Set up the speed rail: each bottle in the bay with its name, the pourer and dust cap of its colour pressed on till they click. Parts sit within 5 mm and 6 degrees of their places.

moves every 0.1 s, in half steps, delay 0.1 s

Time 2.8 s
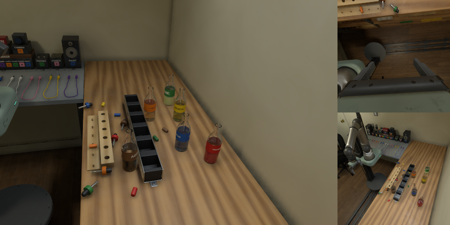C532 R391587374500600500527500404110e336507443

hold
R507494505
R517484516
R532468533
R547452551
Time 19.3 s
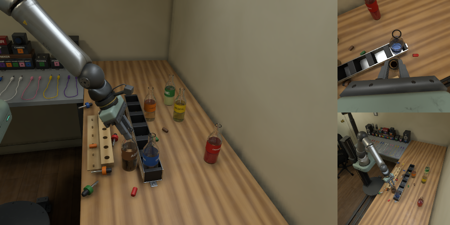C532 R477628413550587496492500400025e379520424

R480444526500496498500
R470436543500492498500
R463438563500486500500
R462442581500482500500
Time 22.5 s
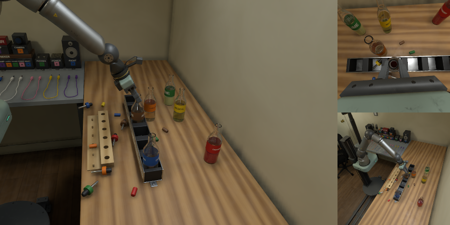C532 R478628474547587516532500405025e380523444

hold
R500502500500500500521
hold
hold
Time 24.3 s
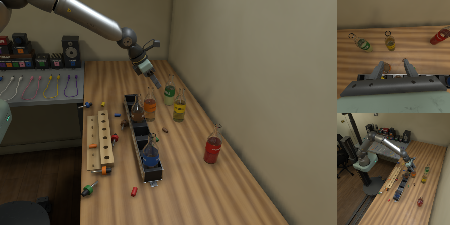C532 R499611485553583519534500406056e388530448

R574512543503498491500
R556524534503498493500
R538530524501498496500
R522526513
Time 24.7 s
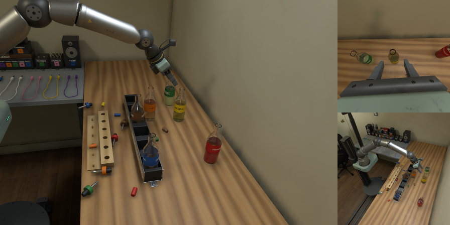C532 R515613494556580521535500406056e399544453

R511516506502500498500
R504506501502500498500
hold
hold
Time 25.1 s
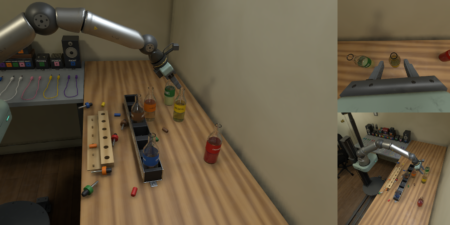C532 R518617496558579522536500407056e402549454

hold
hold
R507510503
R515522506
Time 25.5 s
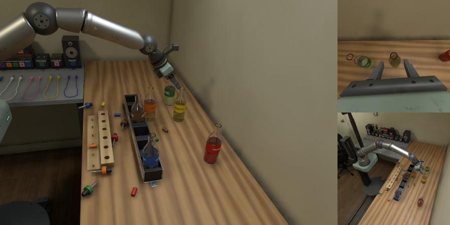C532 R519617496558579522536500407056e402549454

R524534508
R526538508
R526538510
R524532508
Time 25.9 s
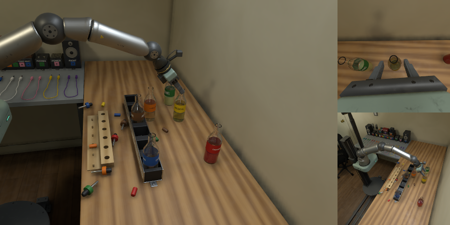C532 R524625498557579522536500407056e406556456

R517522505
R509512503
R502504502
hold
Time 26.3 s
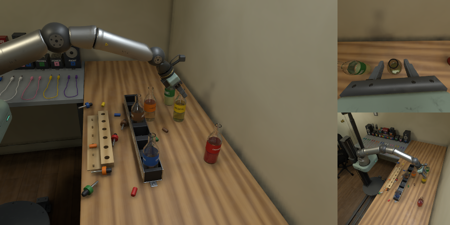C532 R527629499558579522536500407056e409564457

R500500502498500500460
R500500502498500500460
R500500500500500500460
R500500498502500500475
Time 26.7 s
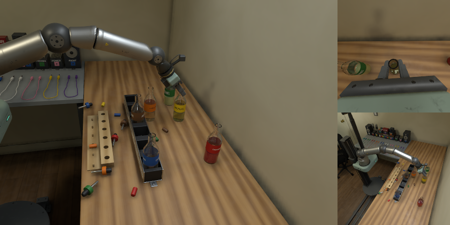C532 R527629499557579521536500407025e409564457

R500500500500500500500
hold
R500500500
hold
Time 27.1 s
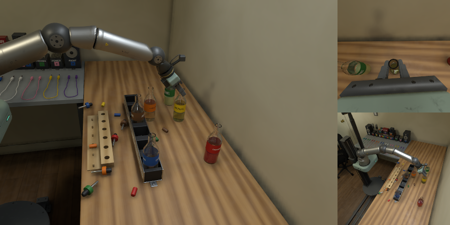C532 R527629499558579522536500407025e410564457

hold
R500496500
R500488500
R501474504
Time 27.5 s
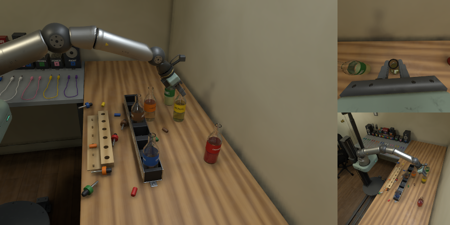C532 R527629499557579522536500407025e410564457

R502458510
R498444523500498500500
R492434536502494498500
R477434548502492498500
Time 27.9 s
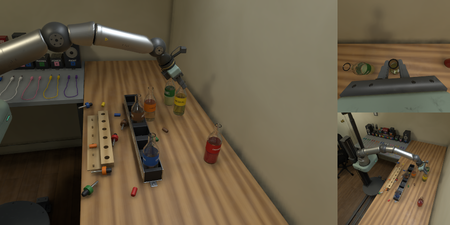C532 R526619503557579522537500407025e409563458

R461436557500490500500
R438446558500490500500
R421456549500490500500
R407466537500490500500
